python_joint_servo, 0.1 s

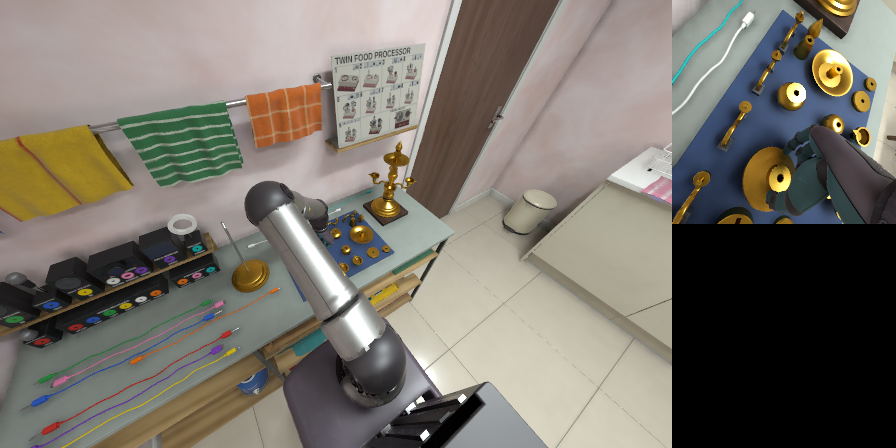R joints -10 63 -36 87 43 43 57, 561 -116 862, 9 53 -84, -14 -83 -54, 37, tips 15 11 125, 14 83 125, 6 45 63, -11 43 56, -22 42 51. Torso joints 769. Base. Camera 10 112 1654, 58 -35 -74, -52 -86 0
arm.servo_j([-0.168, 1.105, -0.636, 1.524, 0.743, 0.754, 0.991])
arm.gripper.move(0.037)
arm.move_thumb(0.015, 0.011, 0.125)
arm.move_index(0.014, 0.083, 0.125)
arm.move_middle(0.006, 0.045, 0.063)
arm.move_ring(-0.011, 0.043, 0.056)
arm.move_little(-0.022, 0.042, 0.051)
torso.move(0.769)
base.move(0.000, 0.000, 0.000)

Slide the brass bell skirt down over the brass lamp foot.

arm.servo_j([-0.203, 1.107, -0.626, 1.515, 0.748, 0.764, 1.029])
arm.gripper.move(0.022)
arm.move_thumb(0.016, 0.029, 0.123)
arm.move_index(0.017, 0.063, 0.123)
arm.move_ring(-0.011, 0.043, 0.055)
